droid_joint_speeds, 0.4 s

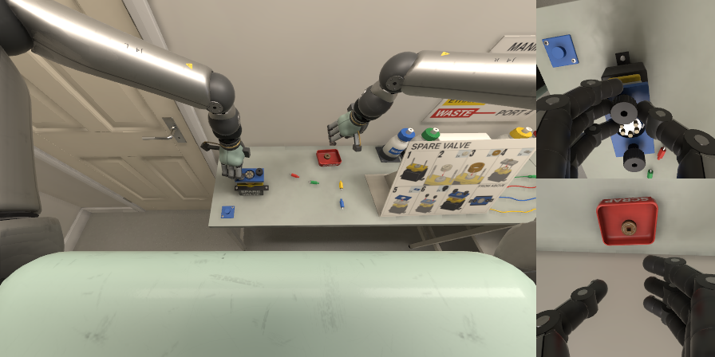R joints 107 49 -118 107 -62 -12 51, 597 -276 169, 36 -3 -93, -9 99 -6, 35, tips 0 -27 145, 23 25 146, 0 26 147, -23 25 146. L joints 115 20 -128 114 -55 10 -14, 464 108 140, 0 1 -100, 97 -22 0, 21, tips 0 19 144, 23 -12 144, 0 -20 147, -23 -12 145. Torso joints 869. Base. Head 0 60. Camera 123 -1 679, 50 0 -87, 0 -100 0

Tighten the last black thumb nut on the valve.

[0.00, 0.00, 0.00, 0.00, 0.00, 0.00, 0.00, 0.72, 0.000, 0.000, 0.000, 0.000, 0.000, 0.000, 0.000, 0.000, 0.000, 0.000, 0.000, 0.000, 0.00, 0.01, 0.00, -0.01, 0.00, 0.01, -2.06, 0.95, 0.000, 0.005, 0.002, 0.000, 0.000, 0.000, 0.000, 0.002, 0.000, 0.000, 0.000, 0.000, 0.000, 0.000, 0.000, 0.000, 0.00, 0.00]
